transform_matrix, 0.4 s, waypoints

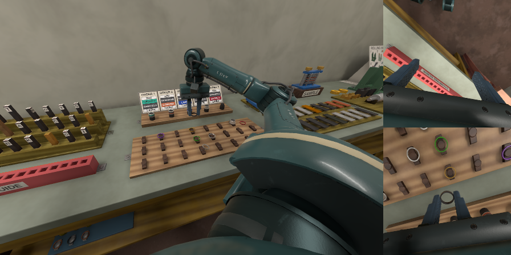R 414 -436 68, 0 1 -100, 58 81 1, 27. L 427 196 207, 0 0 -100, 0 100 0, 110. Base. Head -48 35. Camera 89 -65 333, 55 -60 -57, -74 -67 0
right matrix: -0.813 0.583 -0.002 0.414 0.583 0.813 0.008 -0.436 0.006 0.006 -1.000 0.068; gripper: 0.027
left matrix: -1.000 -0.002 0.001 0.427 -0.002 1.000 -0.001 0.196 -0.001 -0.001 -1.000 0.207; gripper: 0.110
base: 0.000 0.000 0.000
head: -0.830 0.611

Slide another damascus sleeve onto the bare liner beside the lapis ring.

right matrix: -0.812 0.583 0.001 0.446 0.583 0.812 0.001 -0.550 0.000 0.002 -1.000 0.065; gripper: 0.025
